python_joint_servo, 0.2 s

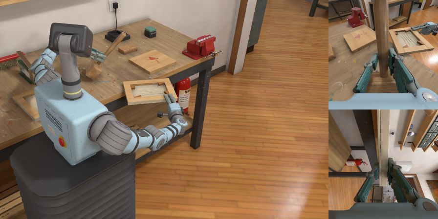R joints 48 -13 27 93 -49 -18, 605 108 10, 50 87 0, 0 0 100, 20. L joints 33 68 56 112 -80 110, 475 506 133, 72 -53 -45, -62 -78 -5, 26. Torso joints 278. Camera -447 -918 1005, 57 57 -59, 73 -68 5
right.servo_j([0.834, -0.234, 0.478, 1.623, -0.858, -0.321])
right.gripper.move(0.020)
left.servo_j([0.579, 1.180, 0.977, 1.950, -1.389, 1.926])
left.gripper.move(0.026)
torso.move(0.278)

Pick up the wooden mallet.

right.servo_j([0.829, -0.233, 0.486, 1.621, -0.859, -0.318])
right.gripper.move(0.001)
left.servo_j([0.713, 1.143, 0.909, 1.692, -1.538, 1.948])
left.gripper.move(0.000)
